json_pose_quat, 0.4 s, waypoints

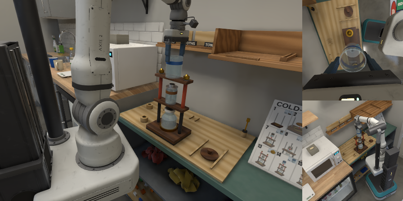R 441 143 409, -1 1 -100, -98 -22 1, 80. Base. Camera -2 -472 520, 43 81 -40, 89 -46 4
{"arm": {"position": [0.441, 0.143, 0.409], "rotation": [0.000, -0.781, 0.624, 0.004], "gripper": 0.080}, "base": [0.000, 0.000, 0.000]}

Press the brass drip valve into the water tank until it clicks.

{"arm": {"position": [0.441, 0.143, 0.415], "rotation": [0.000, -0.783, 0.622, 0.005], "gripper": 0.087}, "base": [0.000, 0.000, 0.001]}
